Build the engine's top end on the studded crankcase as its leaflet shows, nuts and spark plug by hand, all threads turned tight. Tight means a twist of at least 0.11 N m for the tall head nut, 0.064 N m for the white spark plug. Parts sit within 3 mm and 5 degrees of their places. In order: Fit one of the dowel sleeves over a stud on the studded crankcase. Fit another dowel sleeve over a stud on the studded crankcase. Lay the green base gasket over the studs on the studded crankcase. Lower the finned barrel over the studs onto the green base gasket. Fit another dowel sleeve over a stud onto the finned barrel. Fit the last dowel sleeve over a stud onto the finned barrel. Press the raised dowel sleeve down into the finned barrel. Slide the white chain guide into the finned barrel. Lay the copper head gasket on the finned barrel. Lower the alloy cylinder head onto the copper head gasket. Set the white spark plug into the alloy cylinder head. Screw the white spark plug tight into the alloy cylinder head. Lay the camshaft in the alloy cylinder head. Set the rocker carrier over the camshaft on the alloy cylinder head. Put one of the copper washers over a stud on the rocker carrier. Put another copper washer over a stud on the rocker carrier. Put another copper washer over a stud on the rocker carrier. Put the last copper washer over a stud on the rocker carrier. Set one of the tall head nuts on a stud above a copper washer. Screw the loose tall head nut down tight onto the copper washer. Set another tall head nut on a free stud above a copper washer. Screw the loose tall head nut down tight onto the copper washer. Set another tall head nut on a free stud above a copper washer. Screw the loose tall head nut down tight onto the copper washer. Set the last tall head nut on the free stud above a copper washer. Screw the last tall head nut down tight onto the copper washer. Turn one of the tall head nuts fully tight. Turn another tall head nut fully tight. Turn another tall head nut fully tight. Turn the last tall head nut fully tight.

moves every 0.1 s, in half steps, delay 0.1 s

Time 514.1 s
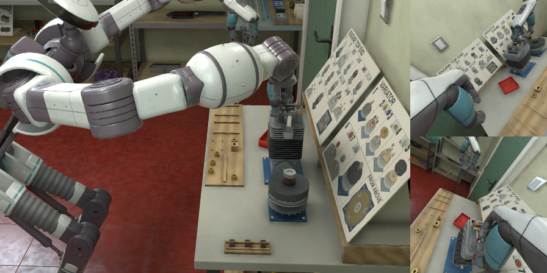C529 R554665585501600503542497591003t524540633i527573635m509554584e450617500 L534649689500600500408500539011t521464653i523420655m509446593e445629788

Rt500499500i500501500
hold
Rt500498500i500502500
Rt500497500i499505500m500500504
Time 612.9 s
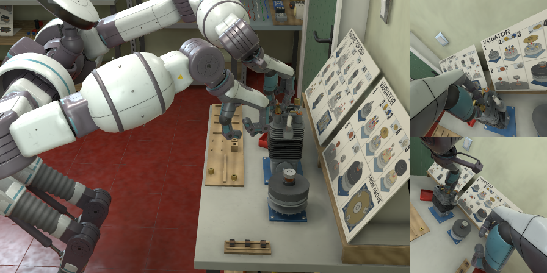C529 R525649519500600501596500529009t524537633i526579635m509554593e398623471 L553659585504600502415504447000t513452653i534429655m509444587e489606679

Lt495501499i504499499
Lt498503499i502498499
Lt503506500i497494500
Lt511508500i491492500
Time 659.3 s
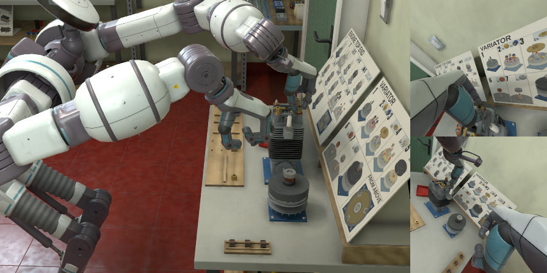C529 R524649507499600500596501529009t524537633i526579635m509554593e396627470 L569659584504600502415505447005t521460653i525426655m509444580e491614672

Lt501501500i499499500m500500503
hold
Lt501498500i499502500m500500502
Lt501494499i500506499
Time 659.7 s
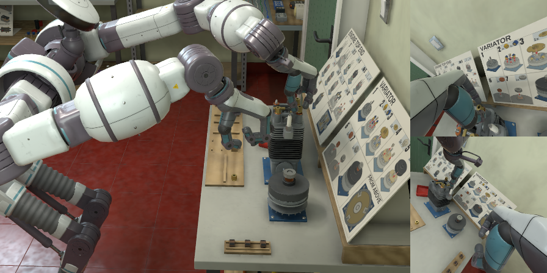C529 R524649507499600500596501529009t524537633i526579635m509554593e396627470 L569659584504600502415505447008t522462653i524424655m509444584e491614672

Lt501490498i501511498
Lt501489498i501511498m500500501
L500500500t499490498
Lt498490498i502509498
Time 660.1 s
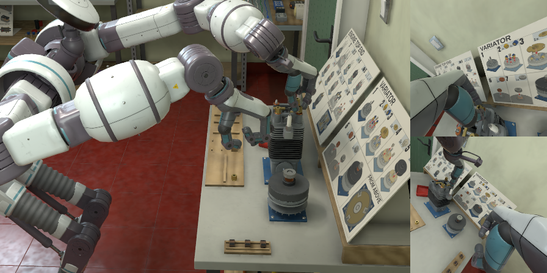C529 R524649507499600500596501529009t524537633i526579635m509554593e396627470 L569659584504600502415505447003t523459653i524428655m509444585e491614672

Lt497490498i503509497m500500501
Lt497489498i505510497
Lt496488498i505510497
Lt496487498i504511498
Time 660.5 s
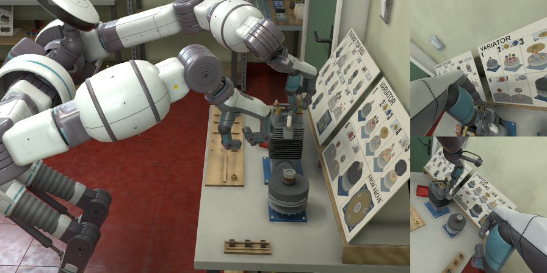C529 R524649507499600500596501529009t524537633i526579635m509554593e396627470 L569659584504600502415505447001t518458653i529429655m509444586e491614672

Lt498487498i503511498
Lt500487498i502511497
Lt501487498i500510497
Lt496497499i503500499
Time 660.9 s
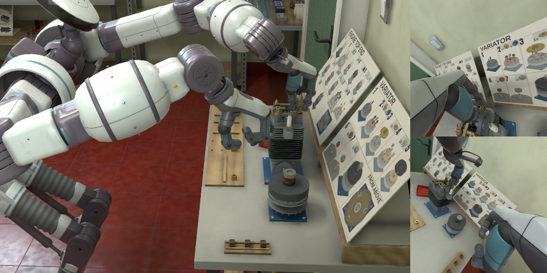C529 R524649507499600500596501529009t524537633i526579635m509554593e396627470 L569659584504600502415505447000t512455654i534433655m509444586e491614672

Lt495499499i505498500
Lt497502499i503496500
Lt503505500i498494500
L500500500500502500500t509508500i491492500
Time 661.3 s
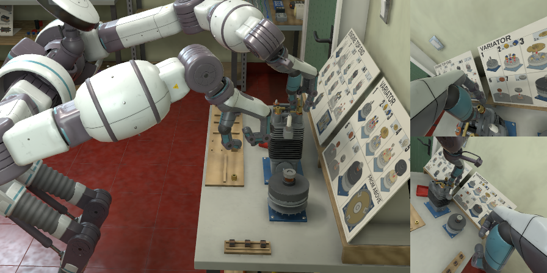C529 R524649507499600500596501529009t524537633i526579635m509554593e396627470 L569660584504600502415505447000t508456653i537430655m509444586e491614672

Lt514507500i488493500
Lt512504500i490497500
Lt508497499i495503499
Lt503492499i499509499
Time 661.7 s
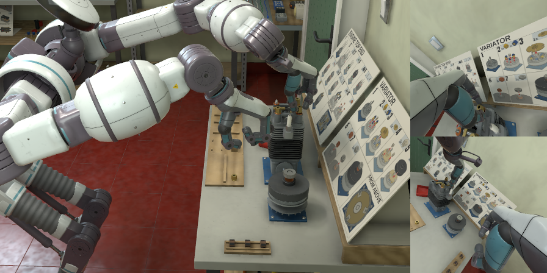C529 R524649507499600500596501529009t524537633i526579635m509554593e396627470 L569660584504600502415505448008t522462653i525424655m509444586e491614672

Lt501489498i501511498
Lt498490498i501510498
hold
Lt497490498i503510498
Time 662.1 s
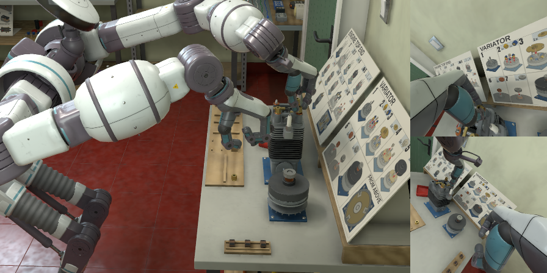C529 R524649507499600500596501529009t524537633i526579635m509554593e396627470 L569659584504600502415505448003t522459653i524428655m509444586e491614672

Lt497490498i504510497
Lt497489498i505510497
Lt497488498i504511497
Lt498487498i504511497
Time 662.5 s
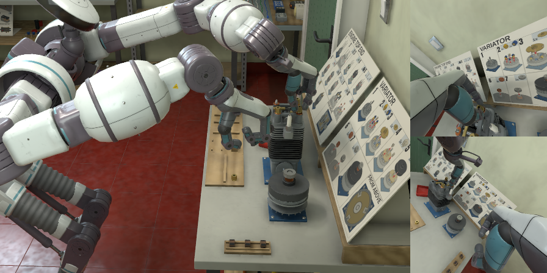C529 R524649507499600500596501529009t524537633i526579635m509554593e396627470 L569659584504600502415505448001t517458653i529430655m509444586e491614672

Lt499487498i502511497
Lt501487498
Lt497496499i503501500
Lt495499499i505499500
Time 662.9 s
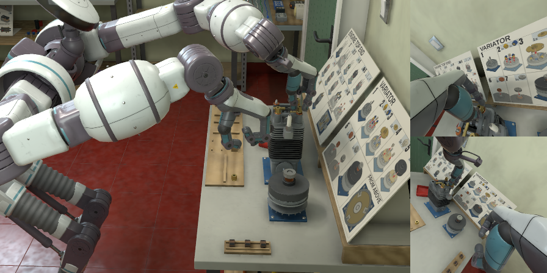C529 R524649507499600500596501529009t524537633i526579635m509554593e396627470 L569659584504600502415505448000t511455654i534433655m509444586e491614672

Lt496500499i505498500
Lt500503500i500495500
Lt507507500i494492500
Lt513508500i488492500
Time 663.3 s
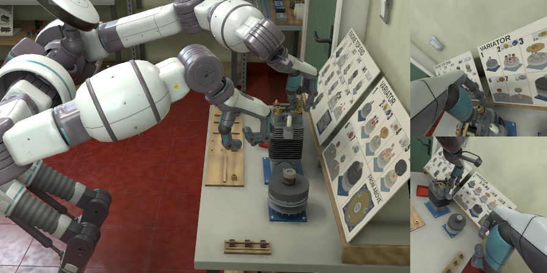C529 R524649507499600500596501529009t524537633i526579635m509554593e396627470 L569660584504600502415505448000t510457653i536429655m509444586e491614672

Lt514506500i488495500
Lt509500500i492501500
Lt504494499i497507499
Lt502489498i501511498
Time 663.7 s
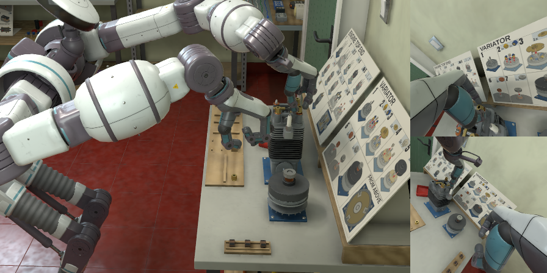C529 R524649507499600500596501529009t524537633i526579635m509554593e396627470 L569660584504600502415505448007t523461653i524425655m509444586e491614672

Lt499489498i502511498
hold
Lt498490498
Lt497490498i503510497
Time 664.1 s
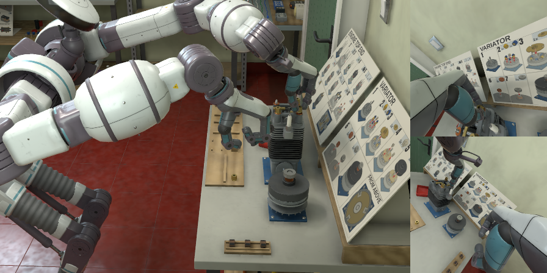C529 R524649507499600500596501529009t524537633i526579635m509554593e396627470 L569659584504600502415505448002t521459653i525428656m509444586e491614672

Lt497489498i504510497
Lt497488498i505511497
Lt498487498i505511497
Lt498487498i503511497
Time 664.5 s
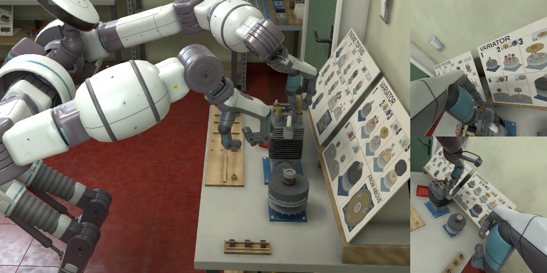C529 R524649507499600500596501529009t524537633i526579635m509554593e396627470 L569659584504600502415505448000t516457654i530430656m509444586e491614672

Lt500487497i501511497
Lt497495499i502502500
Lt496498499i504500500
Lt496500500i505498500
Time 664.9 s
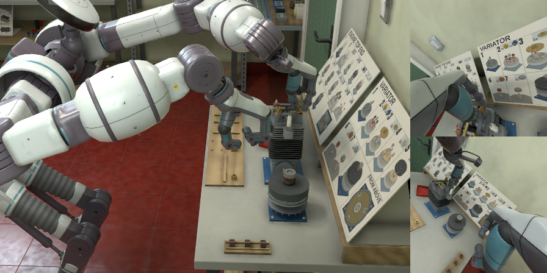C529 R524649507499600500596501529009t524537633i526579635m509554593e396627470 L569659584504600502415505448000t510454653i535434655m509444586e491614672

Lt498502500i502496500
Lt504506500i496493500
Lt511508500i490492500
Lt514507500i487494500
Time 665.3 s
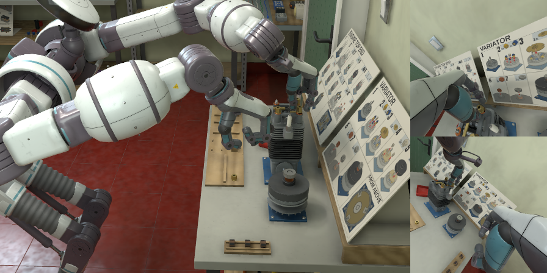C529 R524649507499600500596501529009t524537633i526579635m509554593e396627470 L569660584504600502415505448001t510457653i535428655m509444586e491614672

Lt511502499i491498499
Lt506496499i496504499
Lt503491498i500509498
Lt501489498i501511498
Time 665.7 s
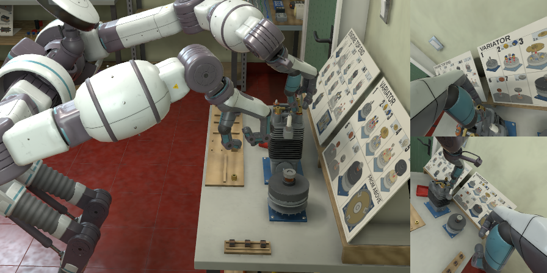C529 R524649507499600500596501529009t524537633i526579635m509554593e396627470 L569660584504600502415505448004t523460653i524427655m509444586e491614672

Lt499490498
Lt498491498i502510498
Lt497490498i503510498
Lt497489498i504510497
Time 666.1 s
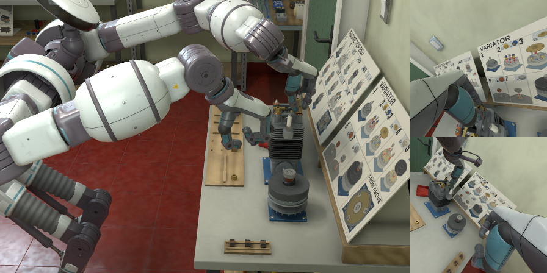C529 R524649507499600500596501529009t524537633i526579635m509554593e396627470 L569659584505600502415505448003t521459653i525428655m509444586e491614672

Lt497488498i505510497
Lt497487498i504511497
Lt498487498i503511498
Lt500487498i502511498
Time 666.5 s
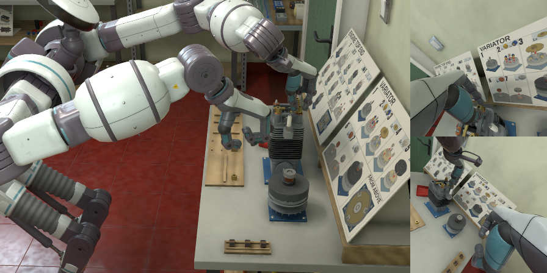C529 R524649507499600500596501529009t524537633i526579635m509554593e396627470 L569659584504600502415505448000t515457654i531431655m509444586e491614672

hold
Lt497497499i503501499
Lt495499499i505498499
Lt496500499i504497499
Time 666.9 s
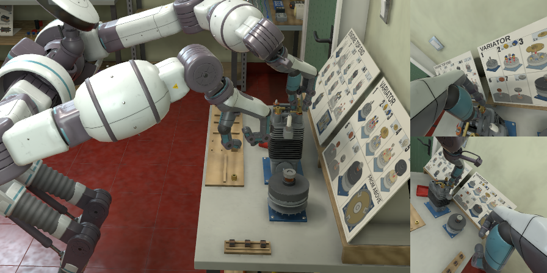C529 R524649507499600500596501529009t524537633i526579635m509554593e396627470 L569659584504600502415505448000t509454653i536434655m509444586e491614672

Lt501504500i499494500
Lt508507500i492492500
Lt514508500i488493500
Lt513505500i489496500
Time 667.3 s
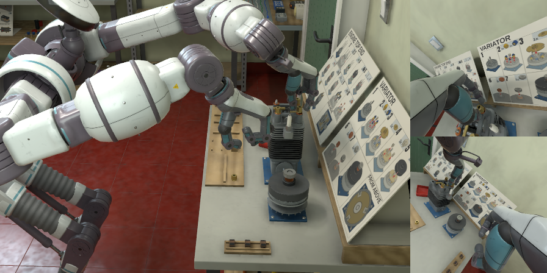C529 R524649507499600500596501529009t524537633i526579635m509554593e396627470 L569660584504600502415505448003t512459653i532427655m509444586e491614672

Lt509499499i494502500
Lt503493499i498507499
Lt501489498i501511498
Lt499490498i502510498
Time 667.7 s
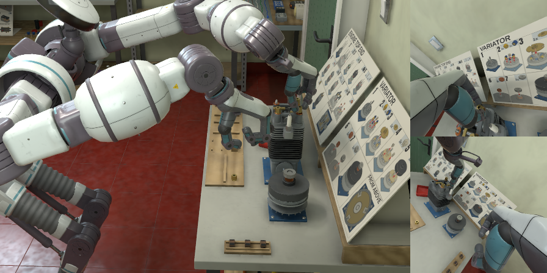C529 R524649507499600500596501529009t524537633i526579635m509554593e396627470 L569660584504600502415505448004t523460653i524427655m509444586e491614672

Lt498491498
Lt497490498
Lt497490498i503510497
Lt497489498i504510497
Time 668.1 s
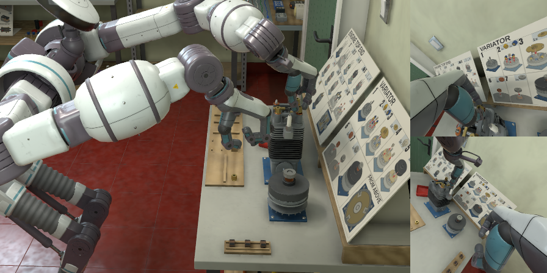C529 R524649507499600500596501529009t524537633i526579635m509554593e396627470 L569659584504600502415505448002t520458653i526428655m509444586e491614672

Lt497488498i505511497
Lt498487498i504511497
Lt499487498i503511498
Lt500487498i501511498
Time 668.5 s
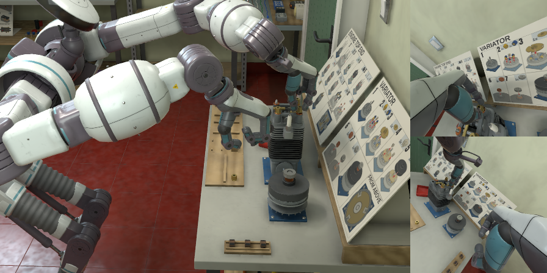C529 R524649507499600500596501529009t524537633i526579635m509554593e396627470 L569659584504600502415505448000t514456654i532432655m509444586e491614672

Lt497496499i502502500
Lt496498499i504499499
Lt496500499i504497499
Lt499503500i501495500
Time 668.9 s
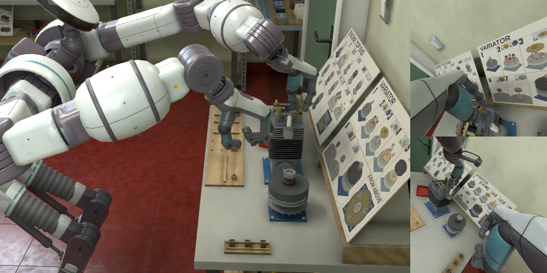C529 R524649507499600500596501529009t524537633i526579635m509554593e396627470 L569659584504600502415505448000t508454653i537434655m509444586e491614672

Lt505506500i495492500
Lt512508500i490492500
Lt514506500i488494500
Lt510501499i491499500
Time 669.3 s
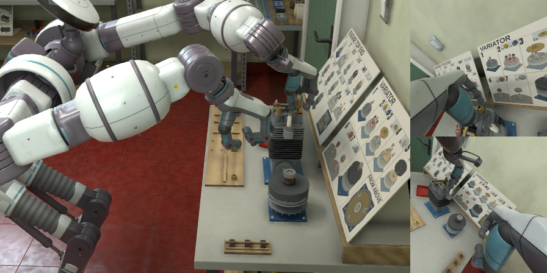C529 R524649507499600500596501529009t524537633i526579635m509554593e396627470 L569660584504600502415505448007t518462653i528424655m509444586e491614672

Lt505495499i496506499
Lt502490498i500511498
Lt501489498i501511498
Lt499490498i502510498
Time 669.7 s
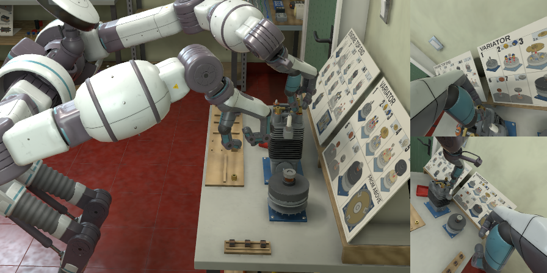C529 R524649507499600500596501529009t524537633i526579635m509554593e396627470 L569660584504600502415505448003t523459653i524427655m509444586e491614672

Lt498491498
Lt497490498i503510497
L500502500t497489498i504510497
Lt497488498i505510497
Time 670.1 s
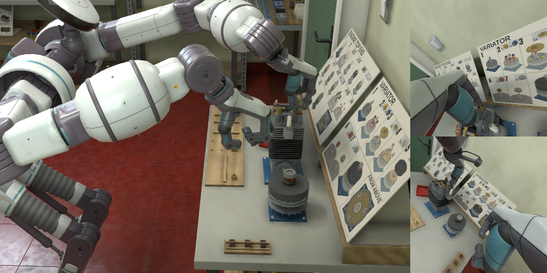C529 R524649507499600500596501529009t524537633i526579635m509554593e396627470 L569659584504600502415505448002t519458653i527429655m509444586e491614672

Lt498487498i505511497
Lt498487498i503511497
Lt500487498i502511498
Li500510498
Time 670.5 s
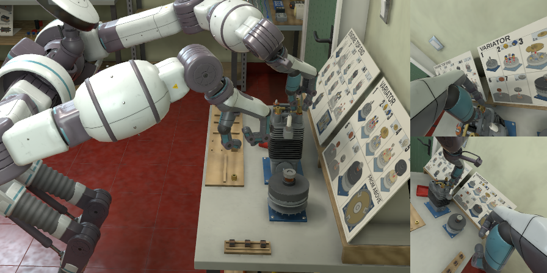C529 R524648507499600500596501529009t524537633i526579635m509554593e396627470 L569659584504600502415505448000t513455653i533432655m509444586e491614672

Lt497498499i503500500
Lt495500500i504497500
Lt497501500i503496500
Lt502505500i498493500
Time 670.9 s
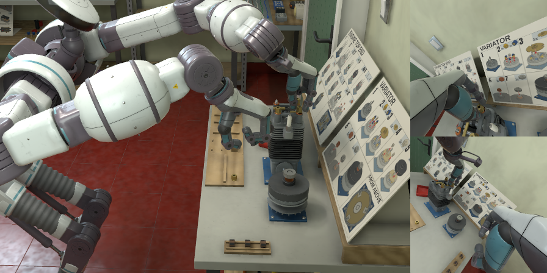C529 R524649507499600500596501529009t524537633i526579635m509554593e396627470 L569660584504600502415505448000t507454653i537433655m509444586e491614672

Lt510507500i492492500
Lt514508500i488493500
Lt512504500i489497500
Lt507497499i494503499
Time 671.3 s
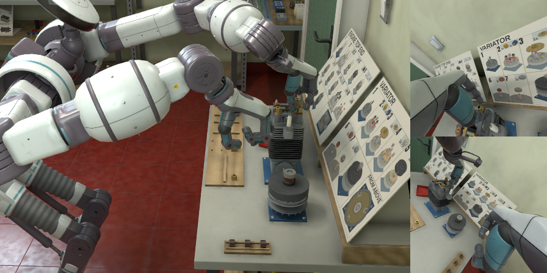C529 R524649507499600500596501529009t524537633i526579635m509554593e396627470 L569660584504600502415505448008t519462653i528424655m509444586e491614672

Lt503491498i499509498
Lt502489498i502511498
Lt499490498i501510498
Li502509498
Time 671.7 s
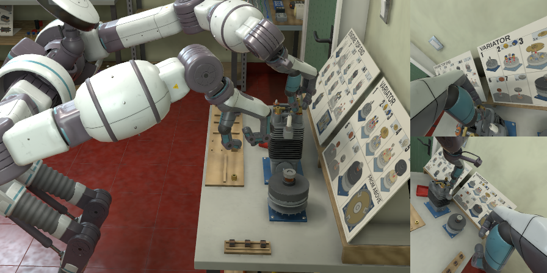C529 R524649507499600500596501529009t524537633i526579635m509554593e396627470 L569660584504600502415505448003t523459653i524428655m509444586e491614672

Lt498490498i503510498
Lt497490497i504510497
Lt496489497i504510497
Lt497488498i504511497
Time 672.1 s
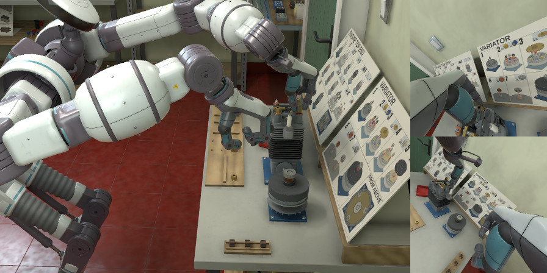C529 R524649507499600500596501529009t524537633i526579635m509554593e396627470 L569660584504600502415505448002t519458653i527429655m509444586e491614672

Lt498487498i504511497
Lt499486498
Li501510497
Lt497496499i503501500
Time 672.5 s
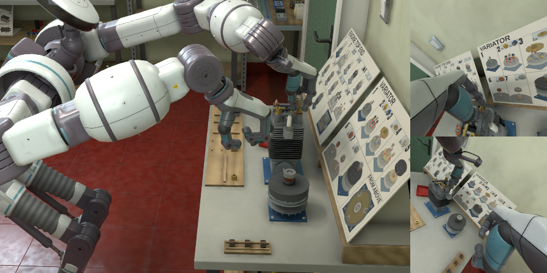C529 R524648507499600500596501529009t524537633i526579635m509554593e396627470 L569660584504600502415505448000t512455653i534433655m509444586e491614672

Lt495499499i504499500
Lt496500500i504497500
Lt500504500i500495500
Lt507507500i494492500
